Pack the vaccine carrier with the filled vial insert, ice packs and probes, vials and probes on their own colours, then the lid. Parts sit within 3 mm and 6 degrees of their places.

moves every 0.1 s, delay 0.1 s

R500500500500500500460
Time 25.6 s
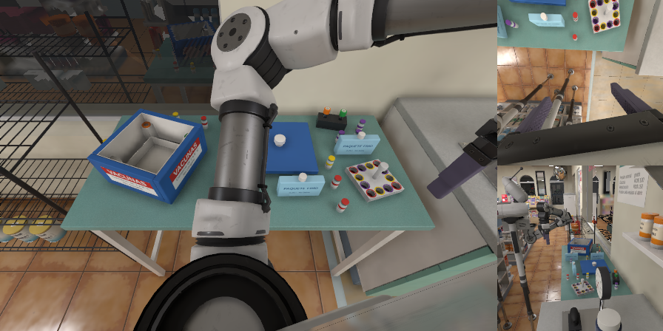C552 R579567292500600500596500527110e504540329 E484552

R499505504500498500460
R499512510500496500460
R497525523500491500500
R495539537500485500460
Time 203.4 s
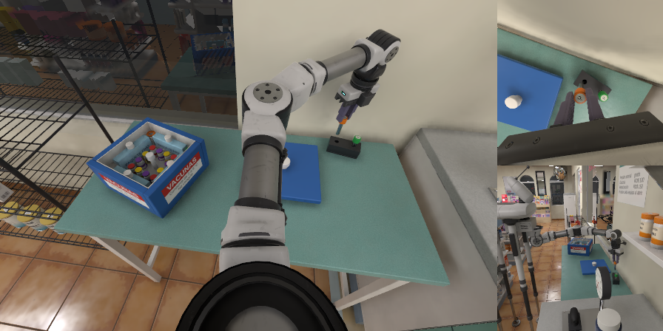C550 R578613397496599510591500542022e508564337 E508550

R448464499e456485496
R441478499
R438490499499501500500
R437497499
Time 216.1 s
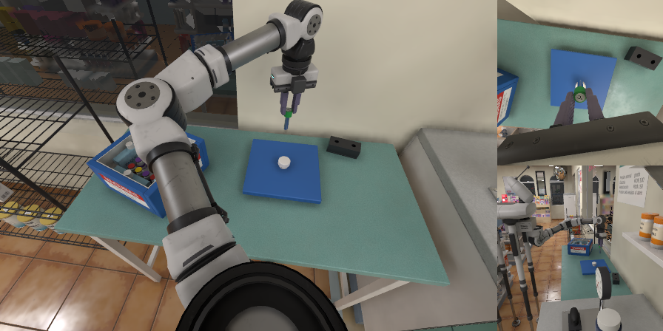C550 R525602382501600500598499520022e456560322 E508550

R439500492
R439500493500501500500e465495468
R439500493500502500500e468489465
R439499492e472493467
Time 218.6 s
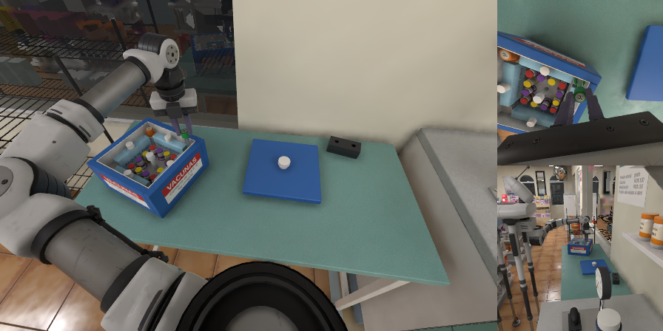C550 R455614373500600500599500513022e425567289 E508550

R500505500
R500506500
R500506500
R500506500
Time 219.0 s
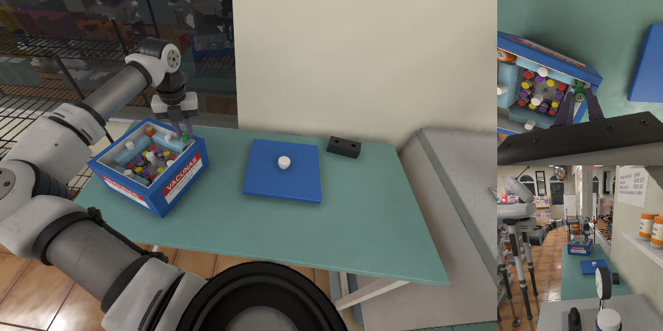C550 R455617373500600500599500513022e425568288 E508550

R500506500
R500506500
R500505500
R500505500
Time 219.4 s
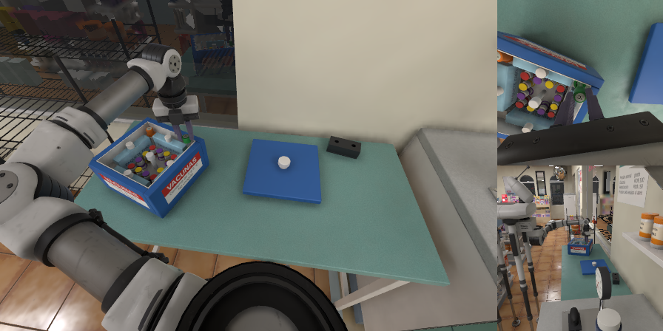C550 R455619373500600500599500513022e425569288 E508550

R500505500
R500506500
R500506500
R500504500
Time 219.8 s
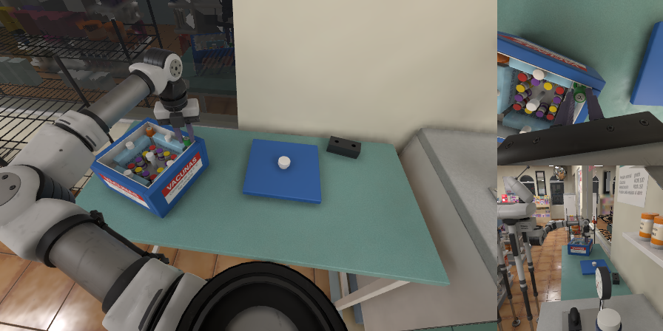C550 R455622373500600500599500513022e425571288 E508550

R500503500500500500514
hold
hold
R500500500
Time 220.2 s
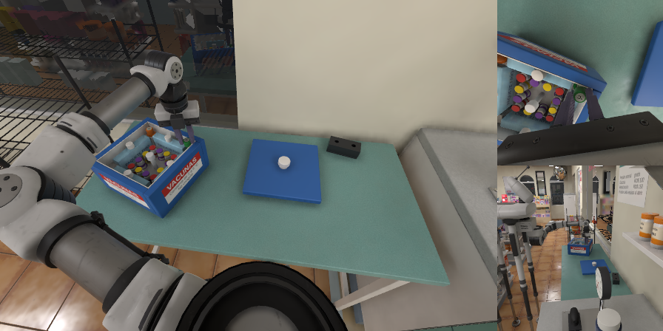C550 R455622373500600500599500513027e425571288 E508550

hold
hold
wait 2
R501494500
R503489500500499500500
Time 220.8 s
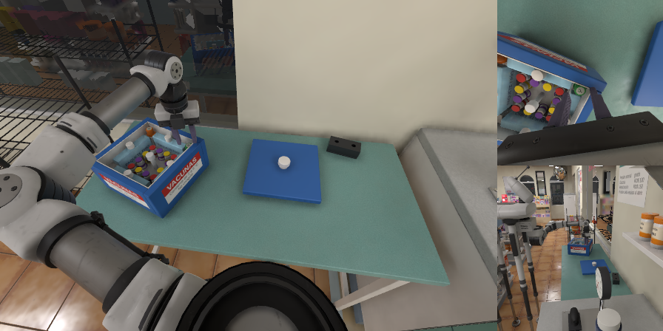C550 R455622373500600500599500513036e425571288 E508550

R510489499500495500500
R520493499500491500500
R536496499500484500500
R550499498500478500500
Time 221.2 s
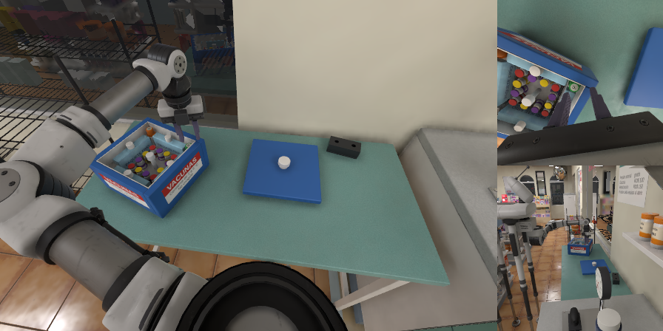C550 R462618373500600500597500524036e426568291 E508550

R559500498499475500500
R563500498499473500532
R564500497500471500500
R564500497500471500500
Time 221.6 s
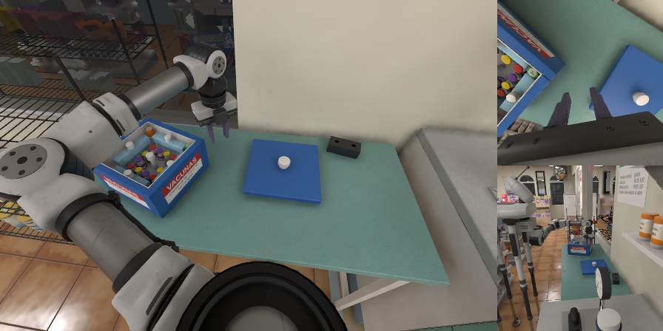C550 R488618372500600500581500559036e434565302 E508550

R565500498500471500500
R564501498500471500500
R560504497500473500500
R554509497500476499500
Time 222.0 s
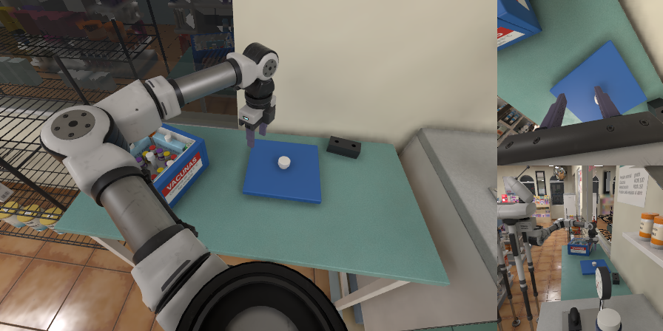C550 R516619371499600500549500587067e448561315 E508550

R541521498500481499500
R528532500500487499500
R514533500500494500500
R505527500500498500500
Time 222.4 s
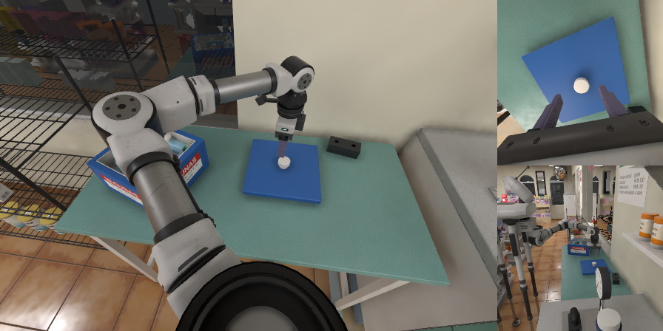C550 R532629370500600500526500597068e456565322 E508550

R501517500
R500508500
R499503500
R499501500
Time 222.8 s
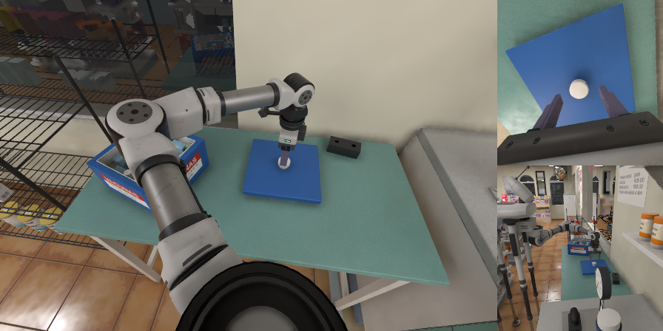C550 R533635370500600500525500597068e456567323 E508550

hold
hold
R500505499
R500511498
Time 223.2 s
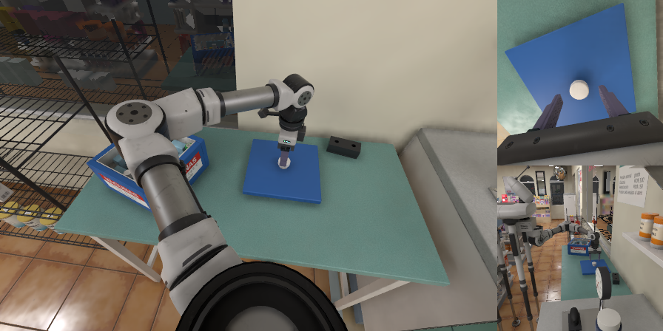C550 R532636370500600500525500597068e456568323 E508550

R500517498
R500520499
R501517500
R501511501500500500460
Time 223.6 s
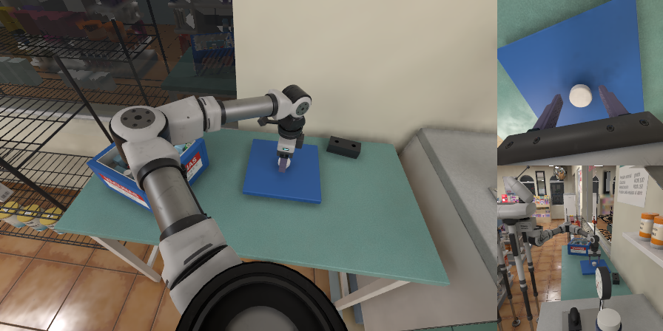C550 R532644369500600500525500597068e456571323 E508550

R500506500500500500460
R499503500500500500460
hold
R500500500500500500465
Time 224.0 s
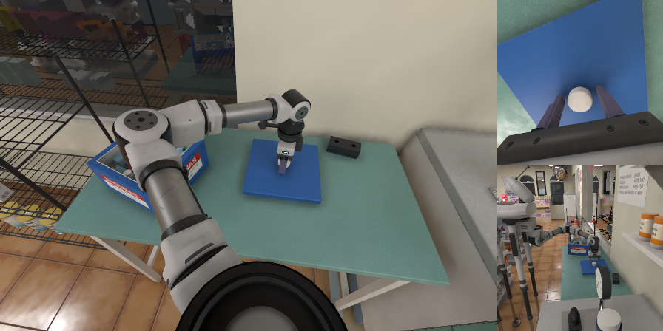C550 R532646369500600500525500597046e456572324 E508550

hold
hold
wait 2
R500494500
R500486500
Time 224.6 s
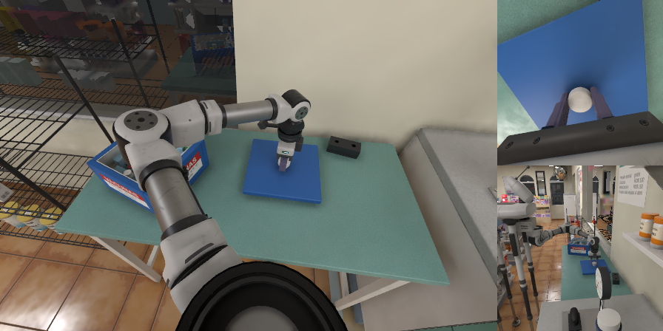C550 R532645369500600500525500597039e456572324 E508550

R500472500
R499460500
R496453499
R491450499500501500500
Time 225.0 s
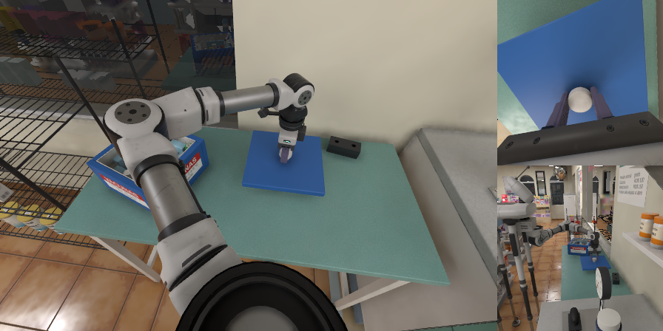C550 R532630369500600500525500597039e455564322 E508550

R480451499500502500500
R469456499500503500500
R457467498500504500500
R450479498500504500500
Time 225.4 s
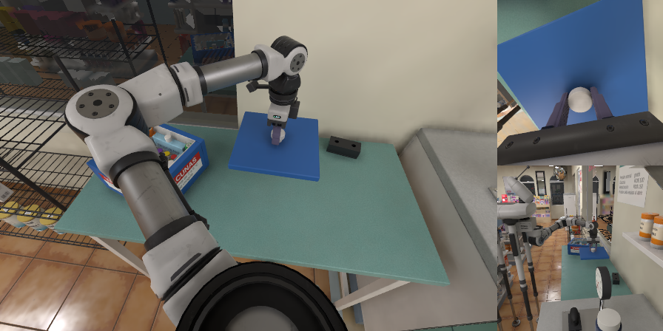C550 R519611369500600500530500595039e447556313 E508550

R446490498500504500500
R446496497500505500500
R446499497500505500500
R446500497500505500500
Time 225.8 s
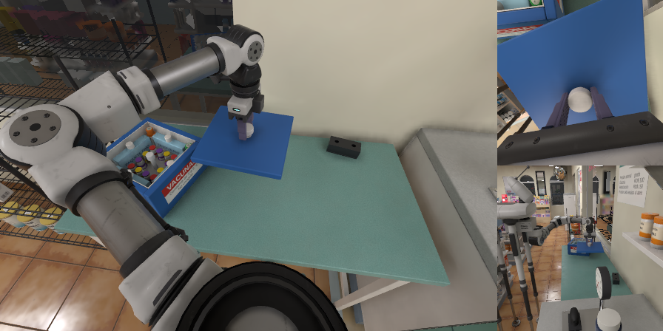C550 R495609368500600500537500593039e435557300 E508550

R445500498500504501500
R445499498500504501500
R446499497500505500500
R446499497500505500500
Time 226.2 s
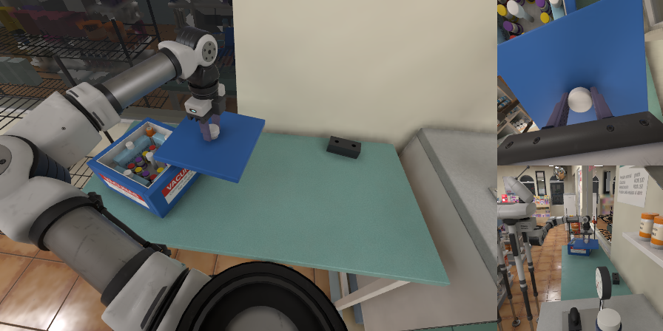C550 R471609367500600500544500590039e427560288 E508550

R445499497500505500500
R446499497500504500500
R446499498500504500500
R447499498500505501500
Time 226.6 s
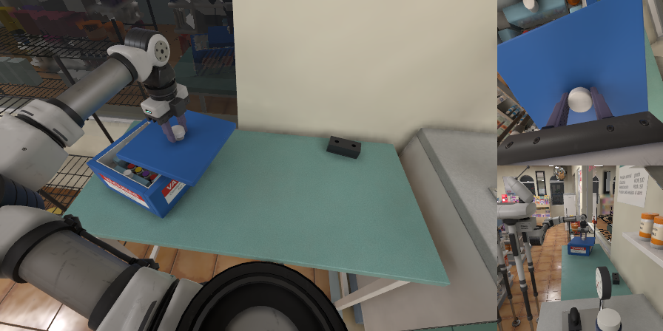C550 R447609366501600500550500586039e422563279 E508550

R451499497500504501500
R458499498500503500500
R470499499501503500500
R482500499
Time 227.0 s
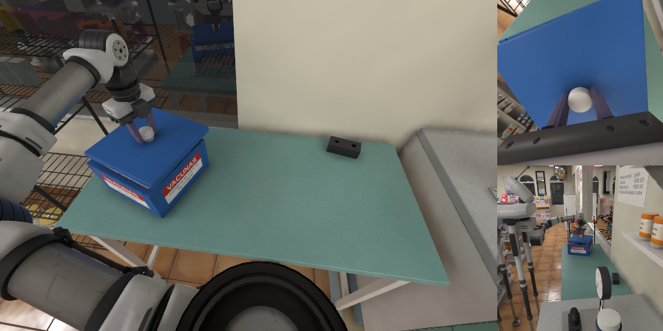C550 R429609365501600500555500583039e421564276 E508550

R491501499
R497503500
R500503500
R501503500
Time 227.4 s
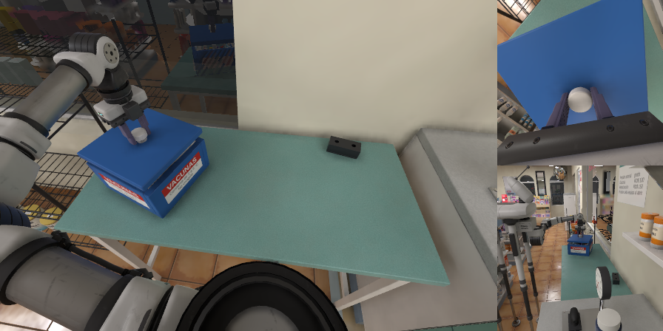C550 R427610364500600500556500583039e420565275 E508550

hold
hold
hold
R500500500
R500502500
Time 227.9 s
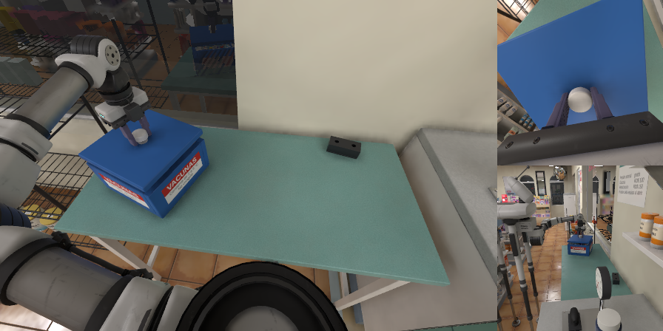C550 R427611365500600500556500583039e420565275 E508550

R500504500
R500505500
R500505500
R500505500
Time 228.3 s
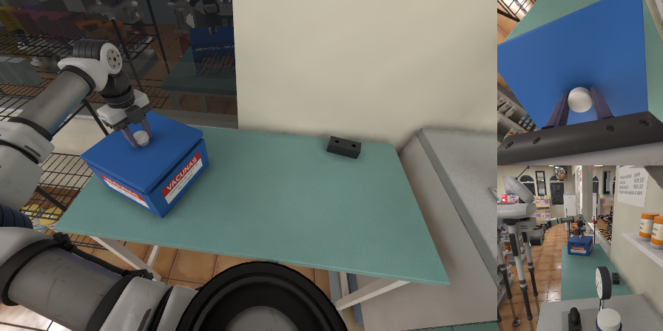C550 R427614365500600500556500583039e420566275 E508550

R500504500
R500504500
R500505500
R500505500
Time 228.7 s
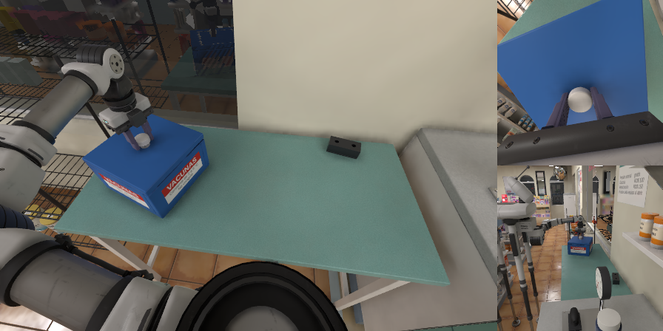C550 R427616365500600500556500583039e420568275 E508550

hold
R500502500
hold
hold
R500499500500500500500
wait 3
R500500500500500500523
R500501500
R500502500
hold
hold
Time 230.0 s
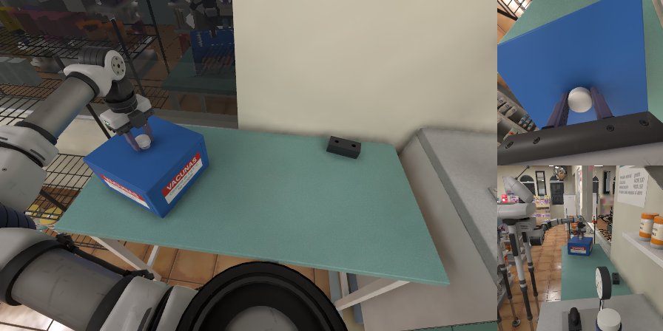C550 R427616365500600500556501583041e420568275 E508550

hold
hold
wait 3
R500499500
hold
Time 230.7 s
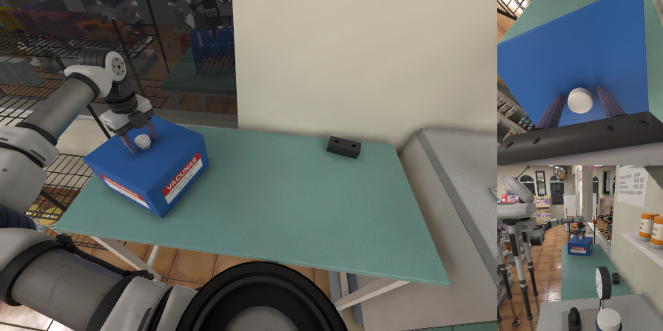C550 R427617365500600500556501583062e420568275 E508550

R500498500
R501492499
R503484497
R507470489
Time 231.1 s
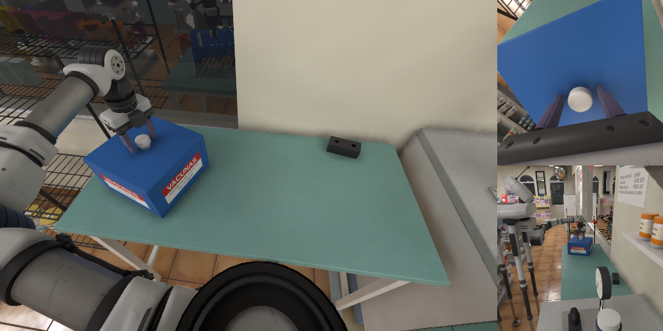C550 R427614364500600500556500583062e420566275 E508550

R512458482
R514453480
R511455483
R507466490500501499500
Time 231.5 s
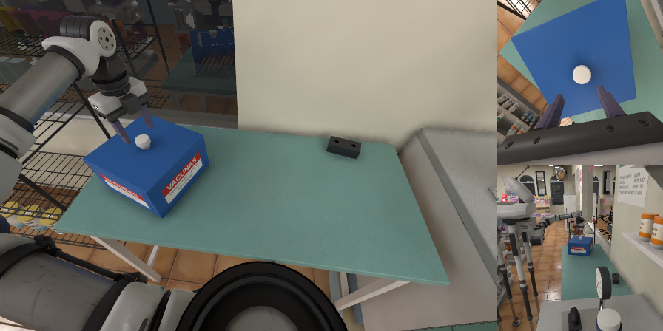C550 R432596357499600500556500583062e421556269 E508550

R503479496
R500490499
hold
hold
